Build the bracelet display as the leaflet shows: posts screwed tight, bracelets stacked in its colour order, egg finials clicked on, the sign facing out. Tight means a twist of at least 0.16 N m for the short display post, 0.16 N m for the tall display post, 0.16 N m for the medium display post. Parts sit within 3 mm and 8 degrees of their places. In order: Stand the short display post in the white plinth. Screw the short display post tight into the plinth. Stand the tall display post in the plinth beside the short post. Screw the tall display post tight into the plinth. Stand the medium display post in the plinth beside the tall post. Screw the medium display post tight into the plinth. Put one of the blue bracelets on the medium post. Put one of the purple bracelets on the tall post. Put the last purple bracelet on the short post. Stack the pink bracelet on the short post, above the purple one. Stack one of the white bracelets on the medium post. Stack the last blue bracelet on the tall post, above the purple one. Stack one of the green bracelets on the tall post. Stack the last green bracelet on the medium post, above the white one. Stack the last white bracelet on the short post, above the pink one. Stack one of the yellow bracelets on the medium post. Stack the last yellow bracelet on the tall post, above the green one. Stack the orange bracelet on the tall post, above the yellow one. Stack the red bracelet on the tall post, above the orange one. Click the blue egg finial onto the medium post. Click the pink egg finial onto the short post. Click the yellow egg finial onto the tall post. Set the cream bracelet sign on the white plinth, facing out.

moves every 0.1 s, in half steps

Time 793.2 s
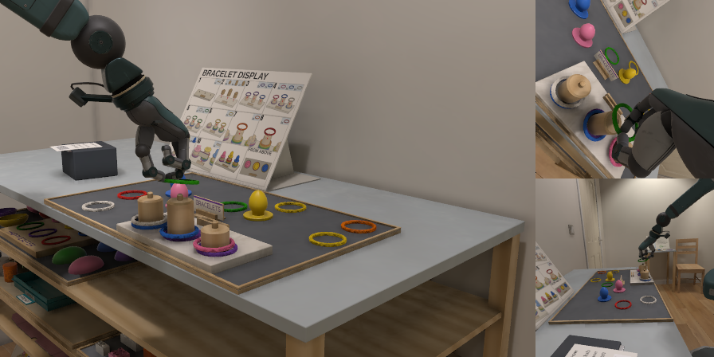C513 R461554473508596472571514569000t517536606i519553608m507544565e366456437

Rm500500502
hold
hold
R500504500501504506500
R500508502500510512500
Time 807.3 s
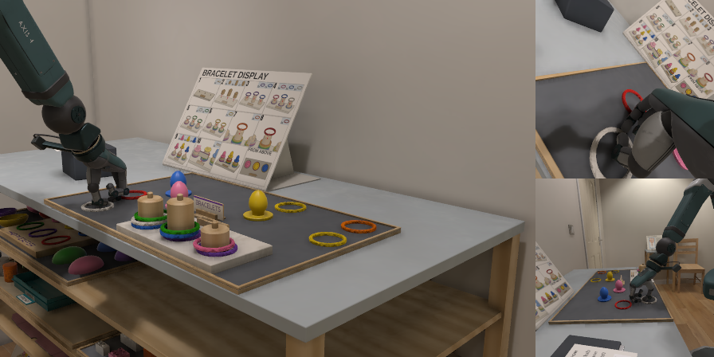C513 R419583540500600500550500587000t518536605i519554607m506543573e380463465

Rm500500497
R500500500m500500497
R500494500m500500497
R500486500i500497499m500500497
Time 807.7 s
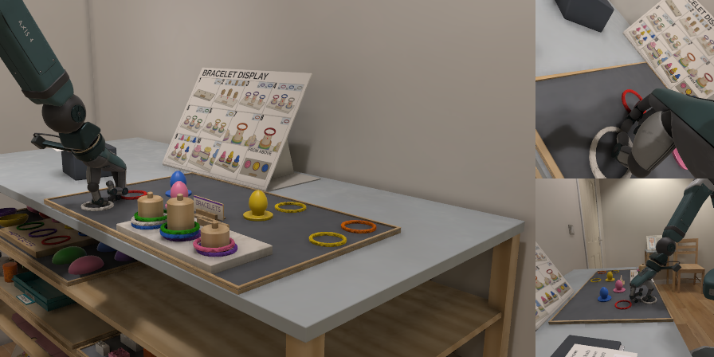C513 R419582540500600500550500587000t518537606i519554607m506543569e380462465

R500476500m500500497
R502472498
R507470491500502500500t500503499m500500497
R515466481500506500500
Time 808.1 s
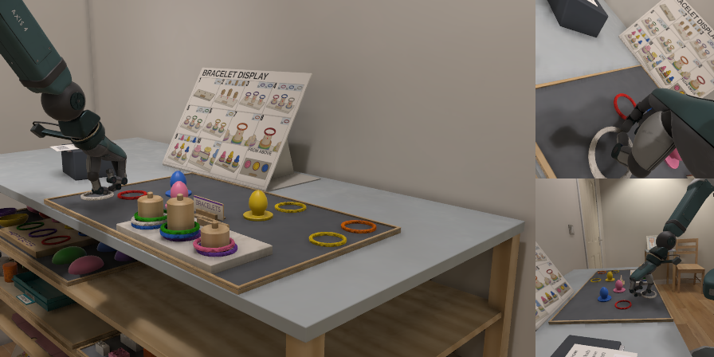C513 R420576539500600500551500586000t518537606i519554607m507544565e377461460

R529466467500510500500
R541464453500516500500
R553464439500520500500
R562466431500522500500
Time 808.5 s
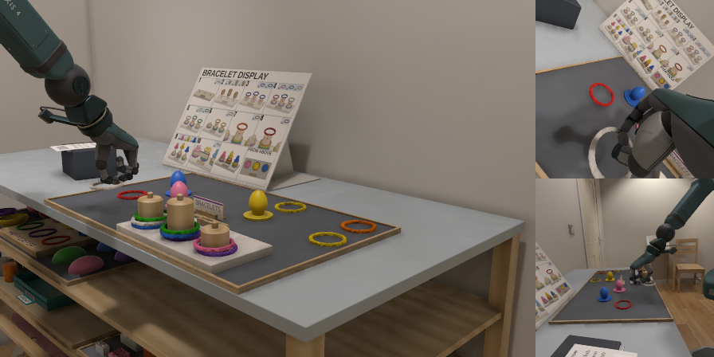C513 R429569529500600501561499579000t518537606i519554607m507543565e375458452

R565470427500524498500
R565474425500524498500
R567474425500524498500
R569476422500524498500
